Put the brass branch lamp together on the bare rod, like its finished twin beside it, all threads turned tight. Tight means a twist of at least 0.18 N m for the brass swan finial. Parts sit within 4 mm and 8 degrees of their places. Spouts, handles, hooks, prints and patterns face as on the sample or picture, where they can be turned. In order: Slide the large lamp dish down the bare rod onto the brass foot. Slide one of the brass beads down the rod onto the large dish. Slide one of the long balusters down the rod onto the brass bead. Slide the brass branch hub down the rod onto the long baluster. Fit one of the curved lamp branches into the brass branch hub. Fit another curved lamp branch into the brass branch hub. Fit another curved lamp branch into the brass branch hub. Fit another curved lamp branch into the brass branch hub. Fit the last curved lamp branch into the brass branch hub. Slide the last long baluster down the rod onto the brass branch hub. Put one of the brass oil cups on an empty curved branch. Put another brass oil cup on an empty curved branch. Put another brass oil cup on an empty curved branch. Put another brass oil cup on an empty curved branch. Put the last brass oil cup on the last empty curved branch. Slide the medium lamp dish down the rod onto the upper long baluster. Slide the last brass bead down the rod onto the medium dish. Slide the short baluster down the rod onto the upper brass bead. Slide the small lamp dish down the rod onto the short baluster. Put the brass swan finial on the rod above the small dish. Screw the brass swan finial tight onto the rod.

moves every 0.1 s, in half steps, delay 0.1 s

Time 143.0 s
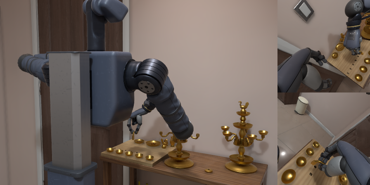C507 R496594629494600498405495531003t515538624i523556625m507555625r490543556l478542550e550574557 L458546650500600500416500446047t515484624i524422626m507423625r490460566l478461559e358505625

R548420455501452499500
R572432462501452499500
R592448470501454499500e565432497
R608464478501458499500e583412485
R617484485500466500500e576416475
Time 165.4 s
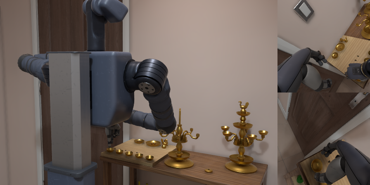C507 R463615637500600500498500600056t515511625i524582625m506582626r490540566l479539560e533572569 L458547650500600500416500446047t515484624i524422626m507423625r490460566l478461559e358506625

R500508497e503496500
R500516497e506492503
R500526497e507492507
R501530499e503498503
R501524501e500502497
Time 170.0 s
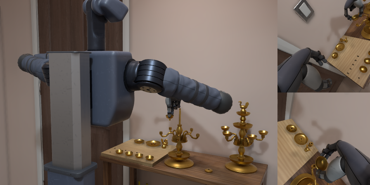C507 R544573626498600495523505597036t515521624i524572626m506572625r490543556l478542551e585543540 L458546650500600500416500446047t515484624i524422626m507423625r490460566l478461559e358505625

hold
hold
hold
R499508499497500497500
R499520499496500496500
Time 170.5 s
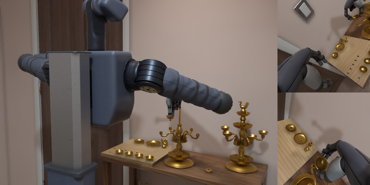C507 R544574626498600495524505597036t515521624i524572626m506572625r490543556l478542551e585544540 L458546650500600500416500446047t515484624i524422626m507423625r490460566l478461559e358505625

R500530500
R501534501500500497500e500504497
R501528499e500504497
R501516499
R499512499
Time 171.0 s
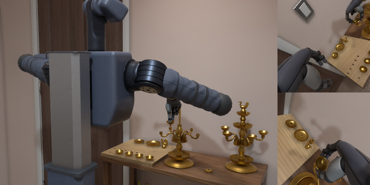C507 R545582626500600493524506597036t515521624i524572626m506572625r490543556l478542551e584545540 L458547650500600500416500446047t515484624i524422626m507423625r490460566l478461559e358505625

R500510500
R500506500
hold
hold
R500506500
R500512500
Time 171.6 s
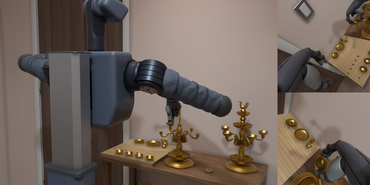C507 R545583626500600493524506597036t515521624i524572626m506572625r490543556l478542551e584547540 L458546650500600500416500446047t515484624i524422626m507423625r490460566l478461559e358505625

hold
hold
hold
R499500499t500504500i500498500m500499500
Rt501500500i500499500m500499500
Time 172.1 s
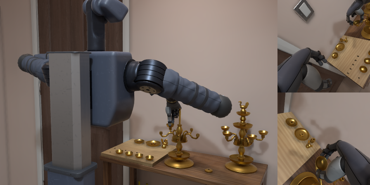C507 R545585626500600493524506597036t515521624i524572626m506572625r490543556l478542551e584547539 L458546650500600500416500446047t515484624i524422626m507423625r490460566l478461559e358505625

Rt500499500i500501500m500501500
Rt500497500i500503500m500503500
Rt500496500i500504500m500505500
Rt500494500i500508500m500508500r500499502l500499501
Ri500506500r500500504l500499504
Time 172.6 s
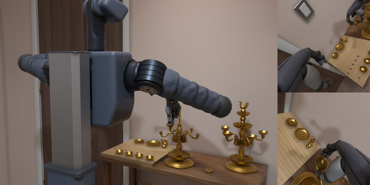C507 R544585626500600493524506597045t515516624i524576626m506576625r490543556l478542551e584547539 L458546650500600500416500446047t515484624i524422626m507423625r490460566l478461559e358505625

Rr500499504l500499503
Rr500497505l501499505
Rr500497504l500500503
R500494500r500498503l500500503
R500484500r500500502
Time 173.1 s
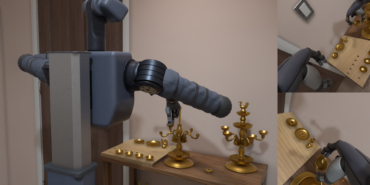C507 R544585626500600493524506597053t515513624i524581626m506581625r490540563l478540557e584547539 L458546650500600500416500446047t515484624i524422626m507423625r490460566l478461559e358505625

R494480500r500500502
R483484503500498500500l501500501
R460496506500496500500r500501502
R436510510500494500500l500499501
R412522511501492499500l500499501
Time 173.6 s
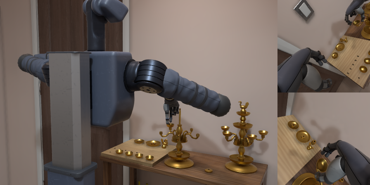C507 R540582627500600494522506597053t515513624i524581626m506581625r490540566l479540559e583547542 L458546650500600500416500446047t515484624i524422626m507423625r490460566l478461559e358505625

R397532510503490500500
R393542505504488501500t500499500e455530545
R394550501504486501500
R397554498503488500500i500501500m500501500
R398560500503488500500
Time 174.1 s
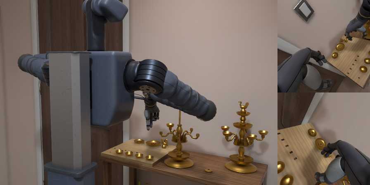C507 R513591629501600496512504599054t515512624i524581626m506581625r490541567l479539560e571555555 L458546650500600500416500446047t515484624i524422626m507423625r490460566l478461559e358505625

R400562501504488501500
R401564500504488501500
R408560498504490501500e442532521
R421554497503492503500
R442540496501494501500
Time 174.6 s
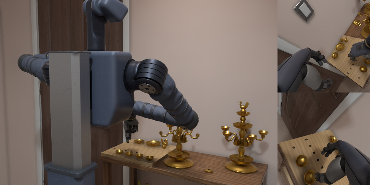C507 R486608629501600499501501600055t515512624i524582626m506582625r490541567l479539560e554566562 L458546650500600500416500446047t515484624i524422626m507423625r490460566l478461559e358505625

R462526496501496501500
R480514497
R493504499500498500500
hold
hold
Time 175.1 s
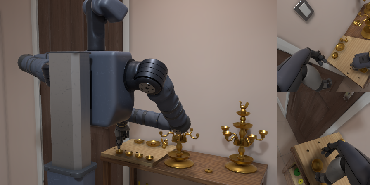C507 R476615629500600500498500600055t515512624i524582626m506582625r490541567l479539560e547570563 L458546650500600500416500446047t515484624i524422626m507423625r490460566l478461559e358505625

hold
hold
R501508499
R500518497
R500528497
R501530499
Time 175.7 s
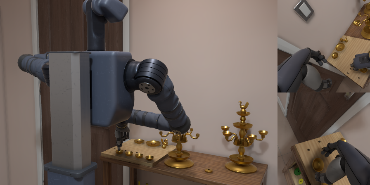C507 R476618628500600500497500600055t515512624i524582626m506582625r490541567l479539560e547571563 L458546650500600500416500446047t515484624i524422626m507423625r490460566l478461559e358505625

R500526500
R500518500
R500508500
hold
hold
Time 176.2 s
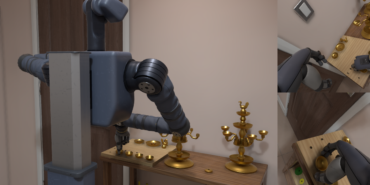C507 R476623628500600500497500600055t515512624i524582626m506582625r490541567l479539560e547573561 L458546650500600500416500446047t515484624i524422626m507423625r490460566l478461559e358505625

Rt500504500i500496500m500496500
Rt500507500i500492500m500492500
Rt500505500i499498500m500498500r500500499l500500499
Ri500497500m500497500l501500500
Rt500504500i500494500m500495500
hold
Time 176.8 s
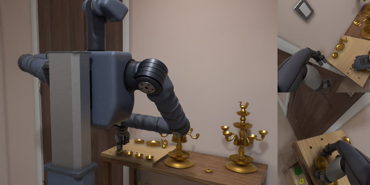C507 R476623628500600500497500600043t515518624i524576626m506576625r490540566l479539559e547573561 L458546650500600500416500446047t515484624i524422626m507423625r490460566l478461559e358505625

Rt500504500
Rt500503499i499498499m500499499
R499500499t500508499i499496499m500497499r500500497l500500498
Rl500500497
Rt501509499i500495499m500496499r500500497
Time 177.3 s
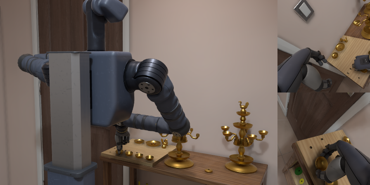C507 R476623628500600500497500600037t515520624i524572626m506573625r490540564l479539558e546573561 L458546650500600500416500446047t515484624i524422626m507423625r490460566l478461559e358505625

Ri500494499m500495499r500500497l501500497
Rt501509498r500500497
Rr500500497l500500498
Rr500500497l500500498
R500498500
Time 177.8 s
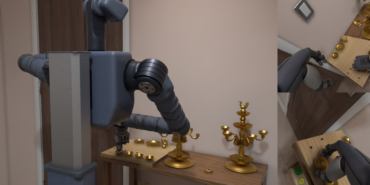C507 R476623628500600500497500600036t515520624i524572625m506572625r491540560l479539554e546573561 L458547650500600500416500446047t515484624i524422626m507423625r490460566l478461559e358505625

R500488500r499501498l500501498
R501476499
R510466496500498500500e518484504
R521458490500494500500r500501499l500501499e533478501
R544446479500490500500e557470489
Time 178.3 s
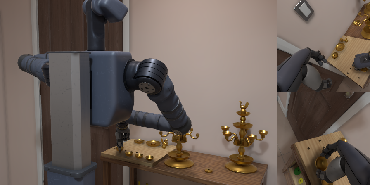C507 R478617628500600500496500600036t515520624i524572625m506571625r490541557l479540552e548571562 L458546650500600500416500446047t515484624i524422626m507423625r490460566l478461559e358505625

R567436470499484501500e578460473
R581428465499480501500r500501499l500501499e592448462
R586426459497476500500
R589426456497476500500
R591426458496476501500
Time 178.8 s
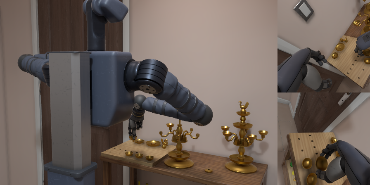C507 R497599619500600499479501598036t515520624i524572625m506571625r490542556l478542551e569559554 L458547650500600500416500446047t515484624i524422626m507423625r490460566l478461559e358505625

R591426458496474501500
R588426458497474500500
R585430458497474500500
R578436459496476501500
R561452468496480501500
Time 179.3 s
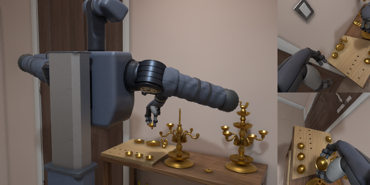C507 R521579607500600497456503590036t515520624i524572625m506571625r490542556l478542551e589540533 L458546650500600500416500446047t515484624i524422626m507423625r490460566l478461559e358505625

R542470477497486500500
R525490489
R510504496500498500500
R503506500500498500500t502509499r500501500e503494494
hold
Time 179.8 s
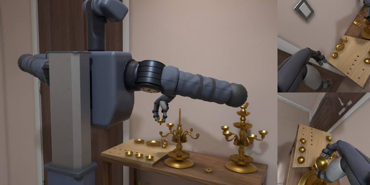C507 R529574602500600496448503585036t515520624i524572625m506571625r490542556l478542551e592534522 L458546650500600500416500446047t515484624i524422626m507423625r490460566l478461559e358505625

hold
hold
R499508499501500499500
R497518497503500497500
R500528497503502497500
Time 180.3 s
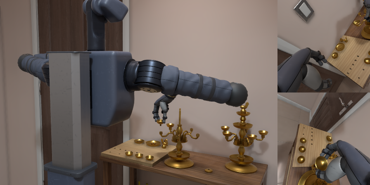C507 R529576602501600496448503585036t516520624i524572625m506571625r490543556l478542551e593533522 L458547650500600500416500446047t515484624i524422626m507423625r490460566l478461559e358505625

R501534499
R501528499501500499500
R500518500
R500512500
R500510500
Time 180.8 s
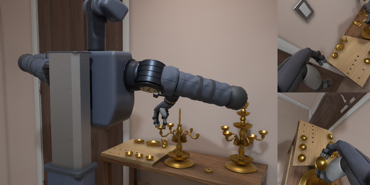C507 R530582602502600498449503586036t516520624i524572625m506571625r490543556l478542551e592536521 L458546650500600500416500446047t515484624i524422626m507423625r490460566l478461559e358505625

R500506500
hold
hold
R500506500
R500512500
hold
